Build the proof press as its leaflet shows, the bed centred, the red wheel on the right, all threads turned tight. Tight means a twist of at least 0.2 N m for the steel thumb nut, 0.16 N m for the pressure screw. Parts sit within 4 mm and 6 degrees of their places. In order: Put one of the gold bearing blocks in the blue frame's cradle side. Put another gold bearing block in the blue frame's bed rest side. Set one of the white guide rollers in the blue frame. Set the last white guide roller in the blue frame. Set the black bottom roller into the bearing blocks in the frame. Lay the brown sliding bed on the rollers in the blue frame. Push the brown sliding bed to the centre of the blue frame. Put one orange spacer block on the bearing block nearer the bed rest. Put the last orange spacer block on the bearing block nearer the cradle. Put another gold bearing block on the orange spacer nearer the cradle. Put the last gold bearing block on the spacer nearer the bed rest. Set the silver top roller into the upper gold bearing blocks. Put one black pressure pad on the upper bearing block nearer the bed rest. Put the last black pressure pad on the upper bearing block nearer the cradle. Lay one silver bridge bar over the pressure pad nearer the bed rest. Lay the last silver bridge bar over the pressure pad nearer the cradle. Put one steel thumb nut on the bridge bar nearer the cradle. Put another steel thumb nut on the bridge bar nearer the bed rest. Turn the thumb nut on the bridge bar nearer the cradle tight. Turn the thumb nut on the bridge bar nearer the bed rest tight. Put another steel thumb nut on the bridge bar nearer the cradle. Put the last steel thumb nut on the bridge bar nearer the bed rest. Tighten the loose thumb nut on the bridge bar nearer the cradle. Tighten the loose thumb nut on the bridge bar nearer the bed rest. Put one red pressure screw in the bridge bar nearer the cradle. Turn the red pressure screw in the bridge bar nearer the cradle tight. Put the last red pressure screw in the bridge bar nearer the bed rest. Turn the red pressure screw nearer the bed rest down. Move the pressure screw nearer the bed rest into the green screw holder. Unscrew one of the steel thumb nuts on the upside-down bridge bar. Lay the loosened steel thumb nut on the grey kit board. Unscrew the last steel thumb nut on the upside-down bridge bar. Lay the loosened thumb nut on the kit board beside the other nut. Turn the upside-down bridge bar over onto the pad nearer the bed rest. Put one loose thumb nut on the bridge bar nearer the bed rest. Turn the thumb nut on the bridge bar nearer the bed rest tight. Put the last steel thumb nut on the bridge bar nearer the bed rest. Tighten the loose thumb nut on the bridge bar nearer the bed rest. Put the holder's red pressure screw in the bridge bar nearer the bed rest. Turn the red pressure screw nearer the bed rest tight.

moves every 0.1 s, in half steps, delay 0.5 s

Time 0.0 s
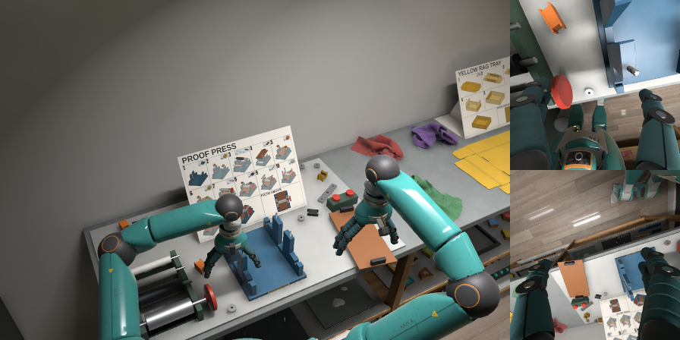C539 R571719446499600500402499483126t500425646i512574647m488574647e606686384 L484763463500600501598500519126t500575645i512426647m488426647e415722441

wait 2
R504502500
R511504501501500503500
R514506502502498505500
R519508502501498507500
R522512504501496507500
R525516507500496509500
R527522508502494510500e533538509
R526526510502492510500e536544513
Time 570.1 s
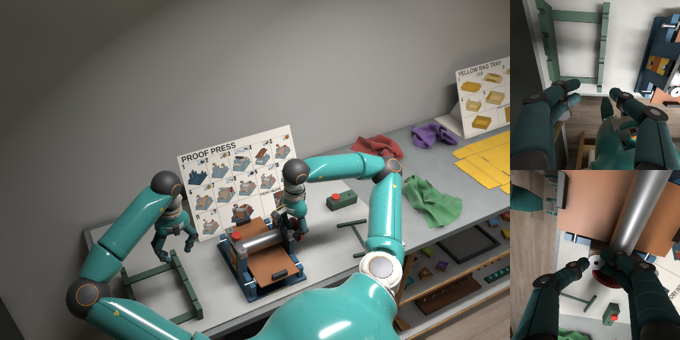C539 R528756490500600500431500572014t500484645i512515646m488515647e597715512 L448740457500600499589501545042t500530645i512471647m488471647e413708397

R497500501499612502500t500520491i500485494m500483493
R497500501499612502500t500522489i500483493m500481492
R497500501499610502500t500525488i500481492m500479491e502484492
R497500501500610500500
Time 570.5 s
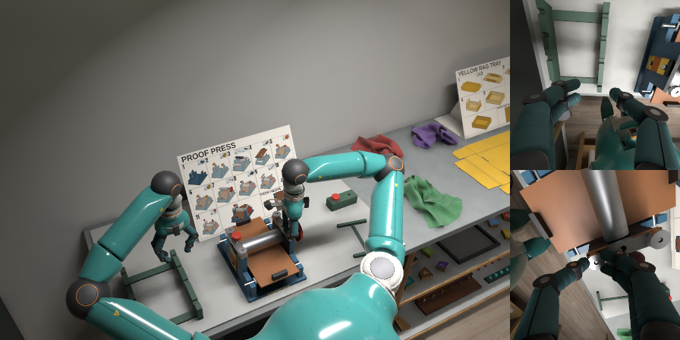C539 R528756490500600500498500600014t500484645i512515646m488515647e598712511 L448740457500600499589501545042t500530645i512471647m488471647e413708397

R497500501500610500500t500522489i500483493m500481492
R499500502501610503500t500516493i500487495m500485494e506486492
R499500502501612503500t500518491i500485493m500483493
R499500502499612502500t500521490i500483493m500481492
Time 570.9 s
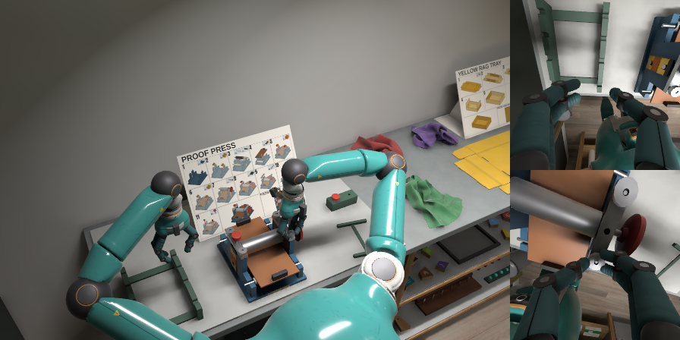C539 R527756490500600500573500568014t500484645i512515646m488515647e599709510 L448740457500600499589501545042t500530645i512471647m488471647e413708397

R499500502499610502500t500516493i500487495m500485494e504486491
R499500502499602502500t500519491i500485494m500483493
R500498500500564500500t500522490i500483493m500481492
Rt500524488i500481492m500479491
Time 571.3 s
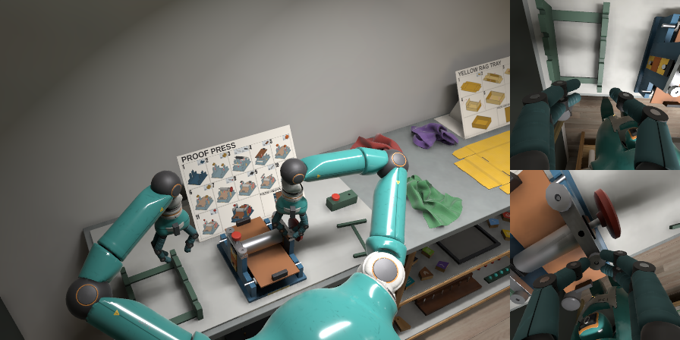C539 R527756491500600500600500491014t500484645i512515646m488515647e599706508 L448740457500600499589501545042t500530645i512471647m488471647e413708397

R500500500502504501500
hold
Rm500480491
R498500499500506500500
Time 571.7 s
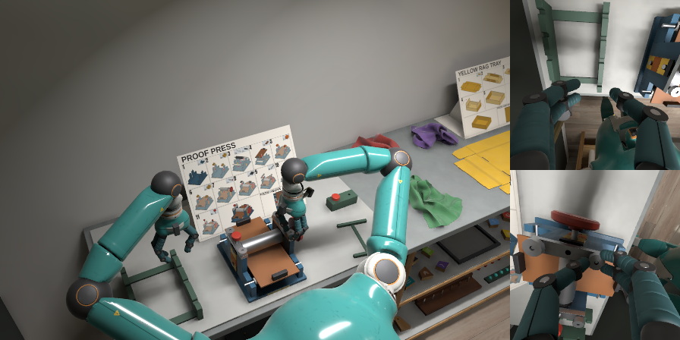C539 R527756491500600500562500421014t500484645i512515646m488515647e600703506 L448740457500600499589501545042t500530645i512471647m488471647e413708397

R500500500500538500500
R500498500500574500500
R502498501500592500500e504484491
R502500501499588502500
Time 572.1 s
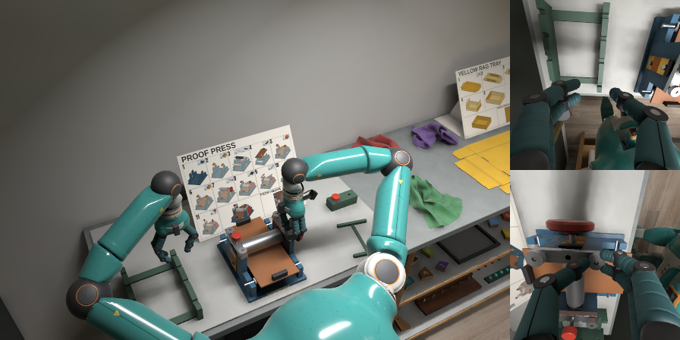C539 R528756491500600500553500415013t500484645i512515646m488515646e601703506 L448740457500600499589501545042t500530645i512471647m488471647e413708397

R500500500501554503500
hold
R500500500500504500500
hold
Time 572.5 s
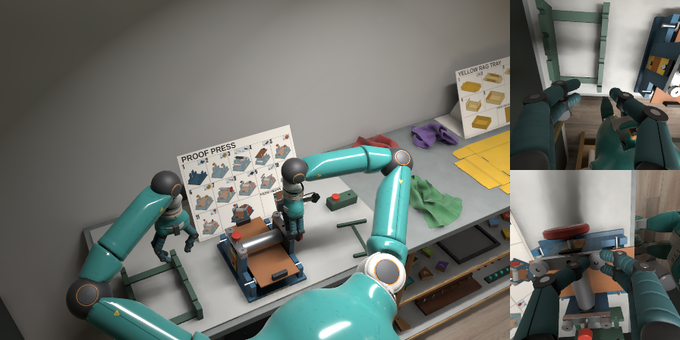C539 R528756491500600500527500404013t500484645i512515646m488515646e601703506 L448740457500600499589501545042t500530645i512471647m488471647e413708397

R500498500501500498500t500518492i500487495m500485494
R500498500501490498500t500506498i500495499m500495499
R500498500500482500500t500499500i500501500m500501500
R500498500500488500500t500498500i500502500m500502500
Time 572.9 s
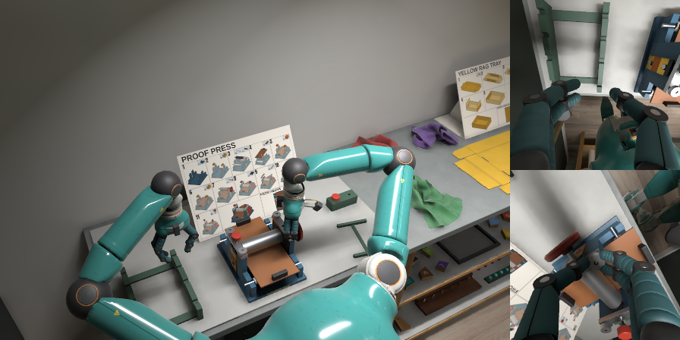C539 R528756491500600500486500401013t500484645i512514646m488515646e602701505 L448740457500600499589501545042t500530645i512471647m488471647e413708397

R500500500500496500500t500497499i500503499m500503499
Rt500496500i500504500m500504500
Rt500491500i500510500m500510500
Rt500493500
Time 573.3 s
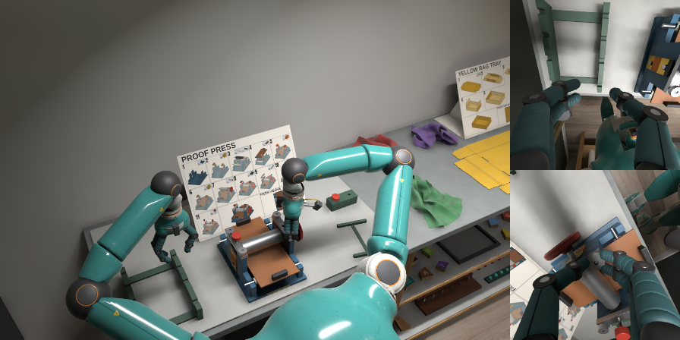C539 R528756491500600500492500400015t500483645i512515646m488516647e601701505 L448740457500600499589501545042t500530645i512471647m488471647e413708397

Rt500495500i500506500m500506500
R501496503500498500500i500502500m500502500
R506472510500484500500
R516452523500468500500t500497500i500503500m500502500
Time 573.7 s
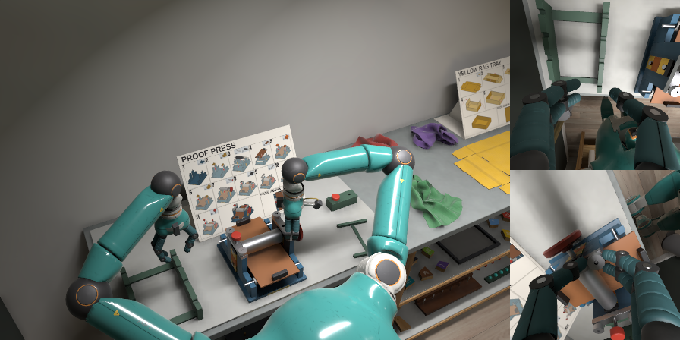C539 R528756491500600500495500400023t500479645i512519646m488519647e601701505 L448740457500600499589501545042t500530645i512471647m488471647e413708397

R536466550500450500500
R554494578500436500500m500502500
R564516590501436498500e559534492
R565526593501440498500e554528488
